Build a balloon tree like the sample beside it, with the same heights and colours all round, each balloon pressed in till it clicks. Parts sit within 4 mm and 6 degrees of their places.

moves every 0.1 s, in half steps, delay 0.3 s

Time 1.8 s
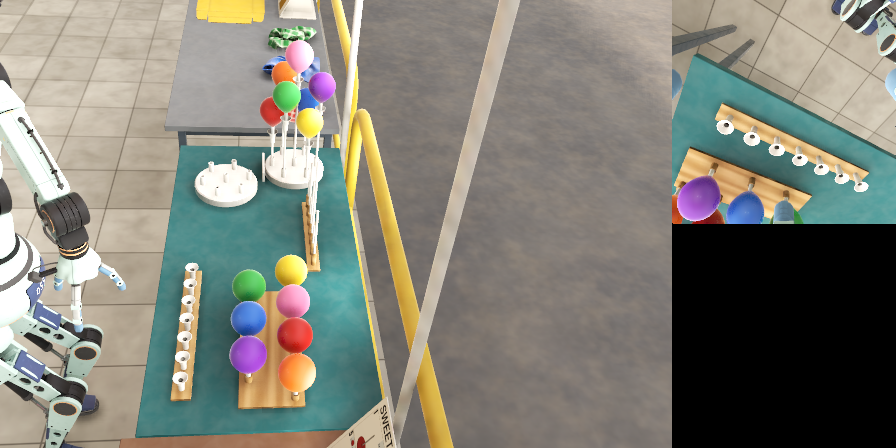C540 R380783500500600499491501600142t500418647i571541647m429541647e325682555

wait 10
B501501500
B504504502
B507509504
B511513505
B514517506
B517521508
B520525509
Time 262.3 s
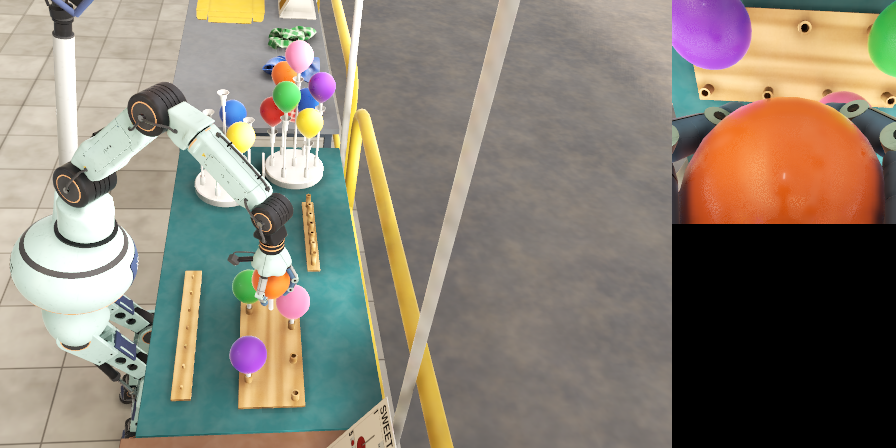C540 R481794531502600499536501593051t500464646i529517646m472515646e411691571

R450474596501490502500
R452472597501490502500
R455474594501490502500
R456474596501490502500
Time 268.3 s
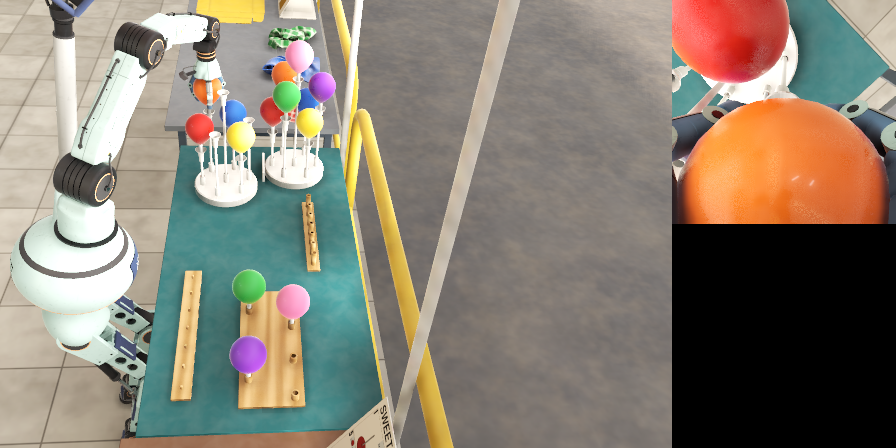C540 R416777723501600500474500597051t500463646i528516645m473514645e387696643

hold
hold
hold
R498506501503498500500
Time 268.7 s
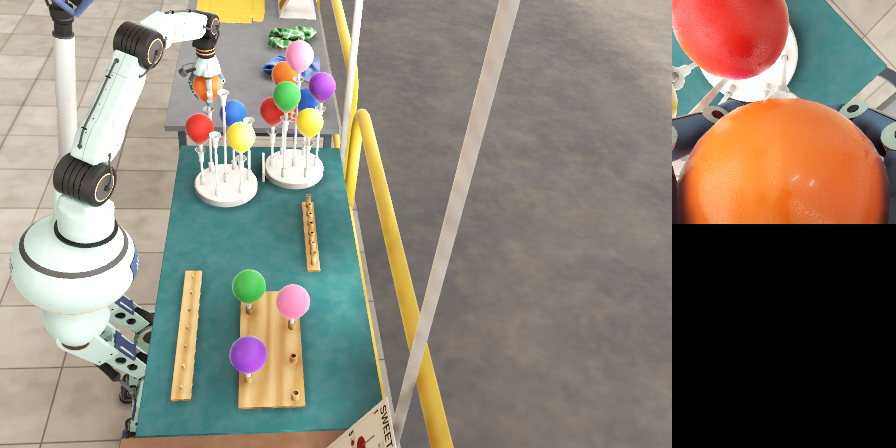C540 R416776723501600500474500597051t500463646i528516645m473514645e387696643

R497512500504498502500
R497512500504500502500
R498512501504502502500t500505499i495497499m506497498
Rt500502500i498499500m502499500
R500502500t500499500i501501500m499501500
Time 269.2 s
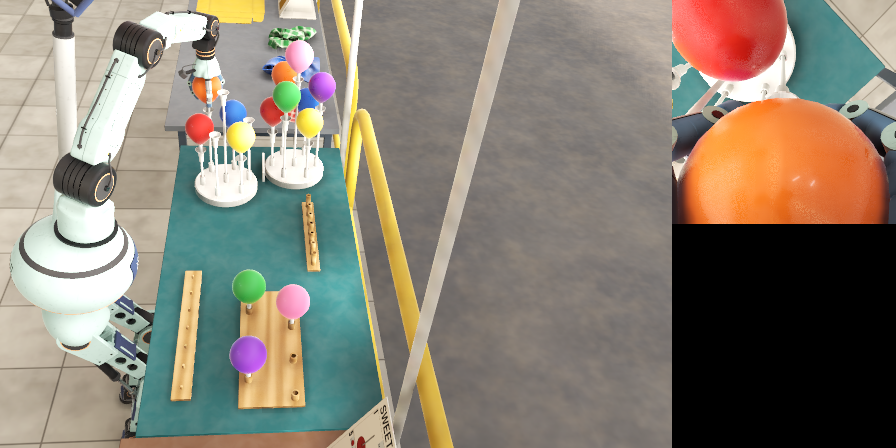C540 R416777723500600502473498596051t500463646i528516645m473514645e387695642

Rt500497500i503502500m497502500
Rt500496500i504502500m496503500
Rt500494500i507504501m491506501
Rt500494500i508504501m490507501
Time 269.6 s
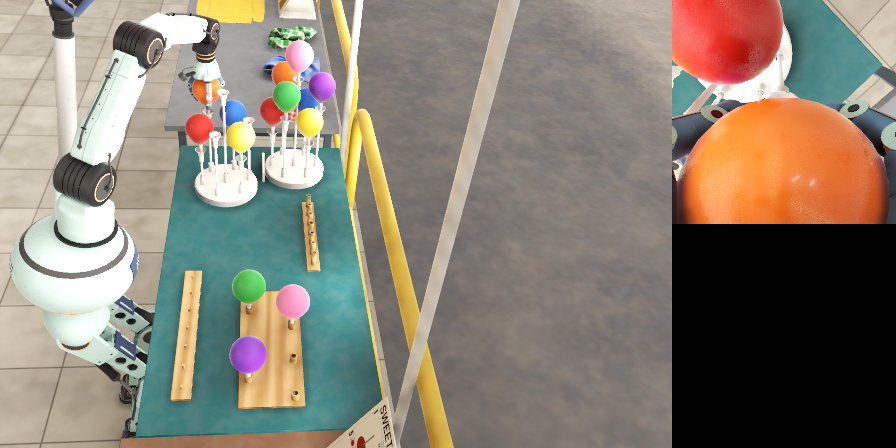C540 R416779723500600504474496596055t500461646i530517645m471515646e387695642

Rt500496500m493505501
Rt500501500i502501500m498502500
hold
Rt500504500i498499500m503499500
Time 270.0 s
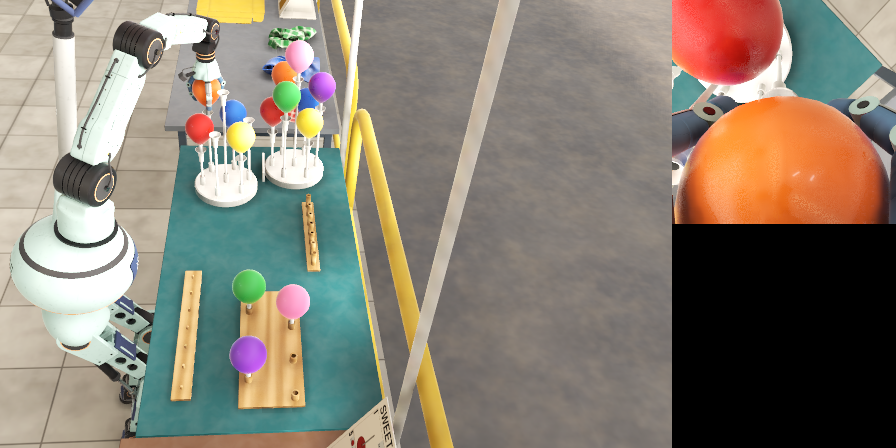C540 R416779723500600504474496596071t500454646i537521646m463521646e387695642

Ri495498500m505498500
Ri498499500m502499500
Rt500504500i496498500m504498500
Rt500501500i501500500m499501500
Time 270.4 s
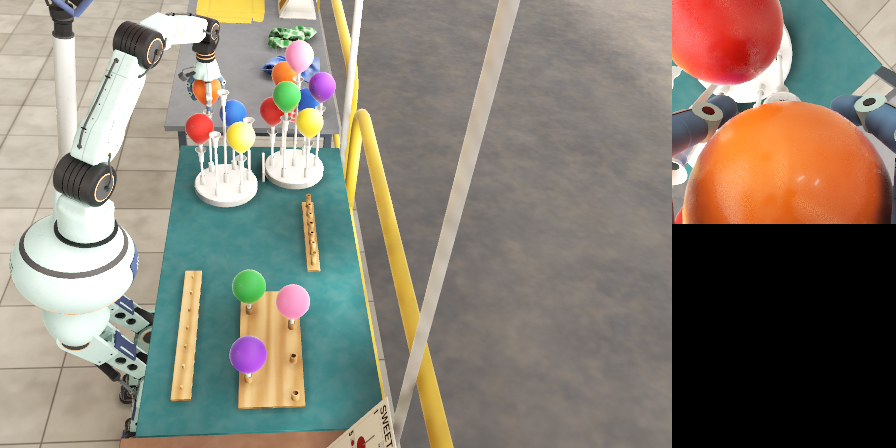C540 R416779723500600504474496596070t500457646i538521646m463521647e387695642

hold
Rm498501500
hold
hold
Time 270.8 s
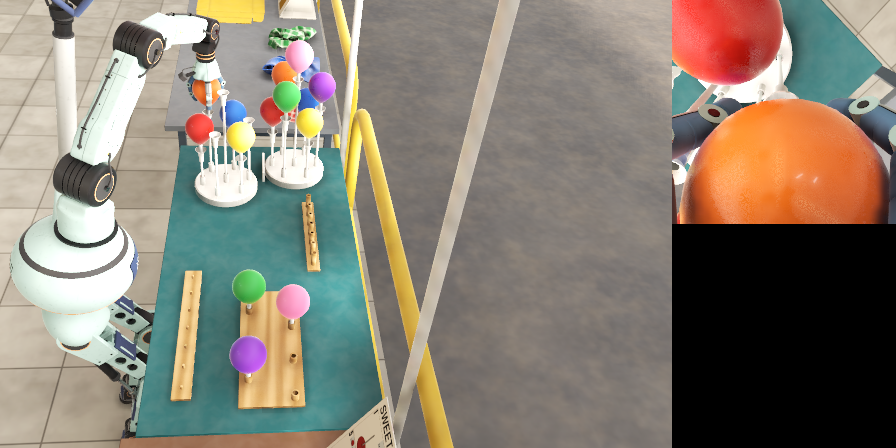C540 R416779723500600504474496596066t500459646i535520646m465520647e387695642

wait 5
Rt500494500i505503500m495503500
Rt500482500i516509500m484509500
Rt500479500i518511500m482510500
Rt500485500
hold
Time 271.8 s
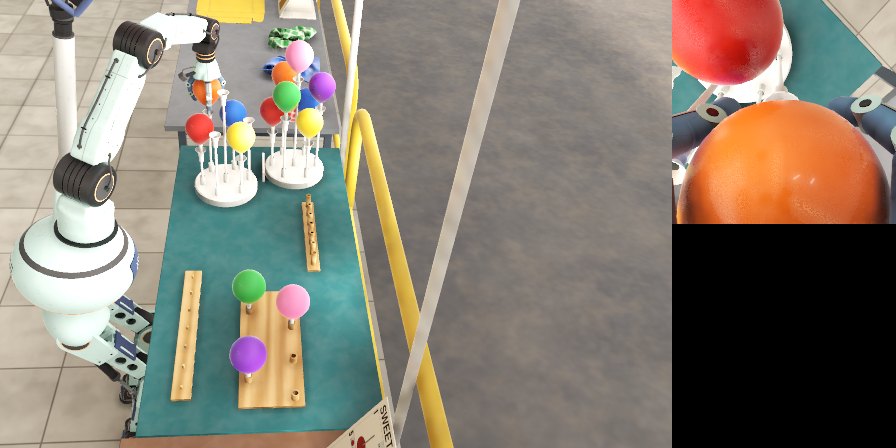C540 R416779723500600504474496596072t500456646i538522646m462522647e387695642

Ri502501500
hold
hold
hold
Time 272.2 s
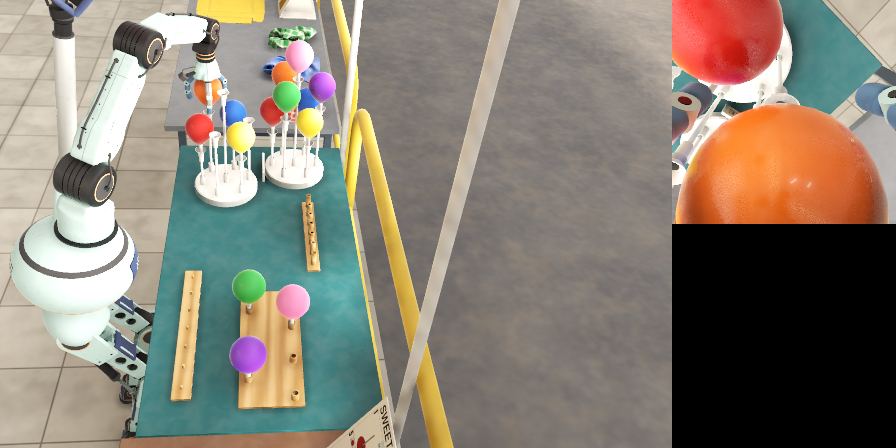C540 R416779723500600504474496596109t500437647i554531646m446531647e387695642

hold
R500496500
R500482500
R500462500
R500444500
